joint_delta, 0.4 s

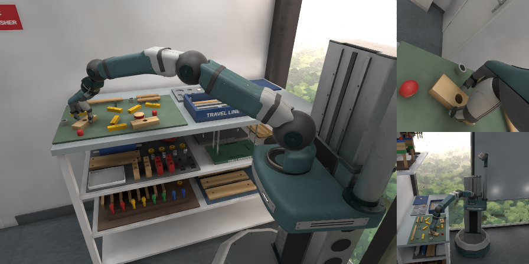R joints 26 58 44 40 -8, 764 -327 31, -2 -8 -100, 94 -33 0, 23, tips 15 20 124, 15 70 125, 6 44 63. Torso joints 472. Base. Camera 378 573 460, -7 -87 -49, -100 8 1

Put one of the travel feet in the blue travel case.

R506491508502631485t501508499i501492498m500500500 B500500500
